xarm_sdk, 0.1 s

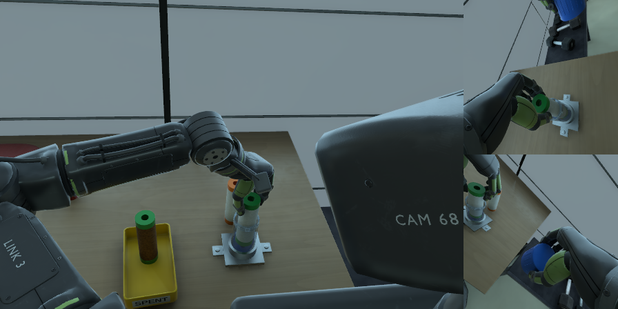R 375 -194 211, 0 0 -100, 98 18 0, 53, tips 16 14 124, 21 82 126, 4 83 125, -13 75 121, -28 78 109. L 435 38 147, 0 0 -100, -57 82 0, 30, tips 16 -23 124, 21 -68 126, 4 -67 125, -12 -61 122, -28 -64 109. Base. Camera -54 178 671, 77 -15 -63, -13 -99 8
right.set_servo_cartesian([374.6, -194.5, 210.9, -180.0, 0.2, 100.6])
right.set_gripper_position(467)
right.move_thumb(15.7, 14.3, 124.5)
right.move_index(21.0, 81.6, 125.6)
right.move_middle(3.9, 82.6, 125.0)
right.move_ring(-13.1, 75.2, 121.4)
right.move_little(-27.7, 78.2, 109.4)
left.set_servo_cartesian([435.0, 38.3, 147.2, -179.9, 0.2, -145.2])
left.set_gripper_position(267)
left.move_thumb(16.0, -22.5, 124.3)
left.move_index(20.7, -68.3, 125.8)
left.move_middle(4.2, -67.2, 125.3)
left.move_ring(-12.3, -61.2, 121.8)
left.move_little(-27.8, -63.8, 109.3)
base.move(0.0, 0.0, 0.0)

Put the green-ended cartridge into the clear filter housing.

right.set_servo_cartesian([374.4, -194.4, 211.1, -180.0, 0.2, 100.6])
right.set_gripper_position(337)
right.move_thumb(16.9, 40.9, 119.4)
right.move_index(20.4, 66.4, 123.4)
right.move_middle(4.1, 72.8, 123.2)
right.move_ring(-12.8, 73.9, 121.4)
right.move_little(-27.6, 78.1, 109.4)
left.set_servo_cartesian([435.5, 38.7, 132.1, -179.9, 0.2, -145.2])
left.set_gripper_position(136)
left.move_thumb(18.0, -43.4, 119.1)
left.move_index(20.1, -54.2, 121.9)
left.move_middle(4.6, -61.6, 123.4)
left.move_ring(-12.3, -61.9, 121.8)
left.move_little(-27.7, -63.6, 109.3)
base.move(0.0, 0.2, 0.0)
